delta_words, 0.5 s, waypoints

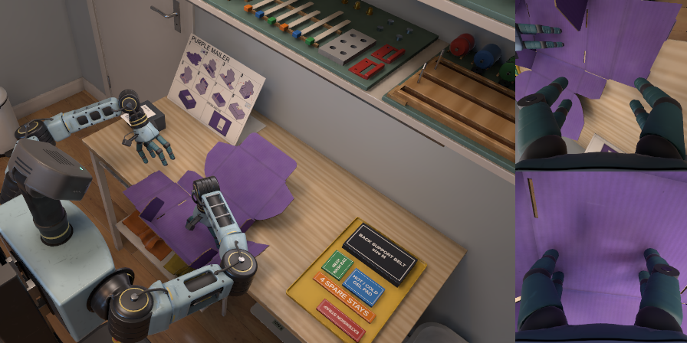R -69 1236 870, 0 100 0, -82 0 57, 112, tips 19 -66 131, 19 66 131, -19 66 131, -19 -66 131. L -252 1123 1089, 39 88 -26, -73 47 50, 90, tips 18 53 131, 19 -53 131, -19 -53 131, -19 53 131. Base. Camera 2031, 6 73 68, 100 -8 0

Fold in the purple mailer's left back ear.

R down 9 near 1 tipaway 0 close 11t500503501i500495501m500497501r500503501 L right 25 down 21 away 41 tipnear 8 ccw 4 tipright 13 open 1t500500500i500499500m500500500r500500500 B500500500
